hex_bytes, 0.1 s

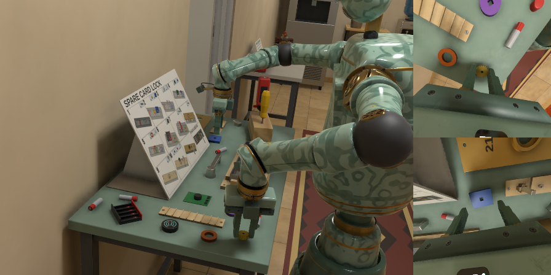R 88 560 1493, -1 100 1, 16 -1 99, 68. L 135 584 865, -1 99 15, 100 1 3, 26. Base. Camera 613, 3 37 93, 100 -8 0

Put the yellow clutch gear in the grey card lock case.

80080080080080080061A9048437D98117FE797D12800800800
